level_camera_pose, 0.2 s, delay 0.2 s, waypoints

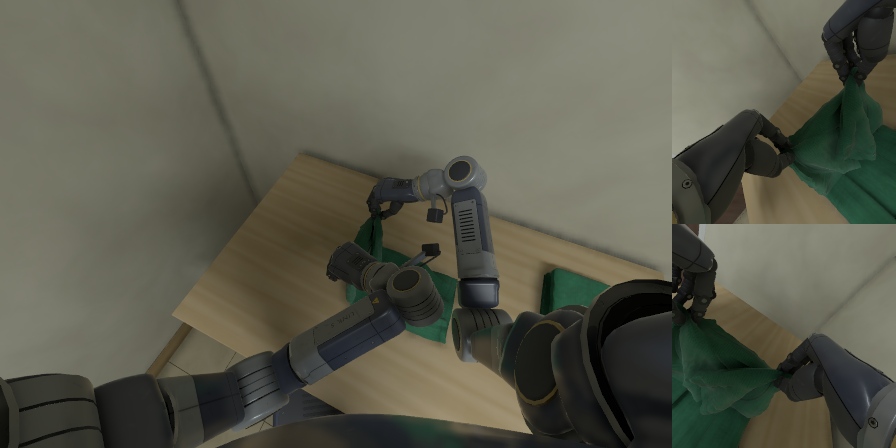R 105 570 406, -23 97 -1, -90 -21 38, 0, tips 15 38 124, 21 50 126, 4 49 126, -13 47 121, -28 49 109. L 28 569 255, -12 98 16, 66 20 -72, 0, tips 17 -37 124, 22 -53 126, 9 -52 127, -13 -47 121, -28 -49 109. Base. Camera 1547, 0 83 55, 100 0 0
R526643351477597499410479538000t500500500i500500500m500500500r500500500l500500500 L507642314488598516566520428000t500500500i500500500m500500500r500500500l500500500 B500500500

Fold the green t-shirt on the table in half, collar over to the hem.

R530641350476597500410477538000t505539478i497476488m501489494r500501501 L511640312486598517566522428000t504460478i497526488m496514492
